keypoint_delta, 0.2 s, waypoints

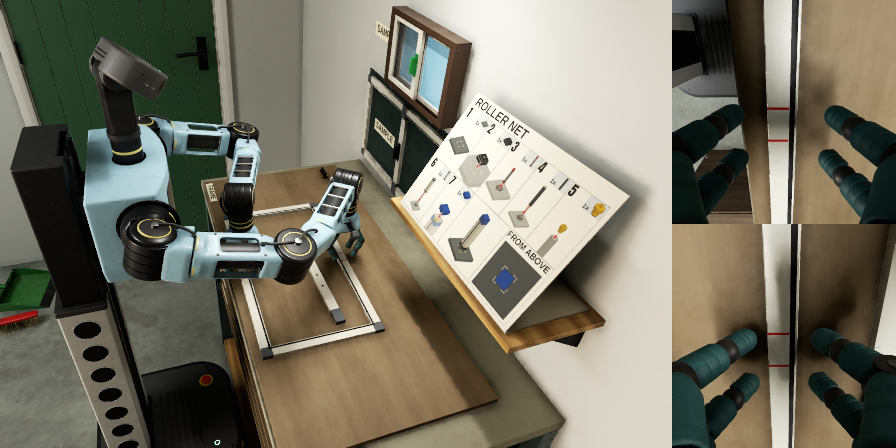R 65 887 1076, 0 100 0, -94 0 -33, 37, tips 19 -26 131, 19 27 131, -19 27 131, -19 -27 131. L -193 887 990, 0 100 0, 95 0 32, 55, tips 18 36 131, 19 -35 131, -19 -35 131, -19 35 131. Base. Camera 937, 3 60 80, 100 -6 0

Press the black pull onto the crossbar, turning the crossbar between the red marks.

R499477473499499494512499486t500500500i500500500m500500500r500500500 L513479526505499504492499514t500500500i500499500m500499500r500501500
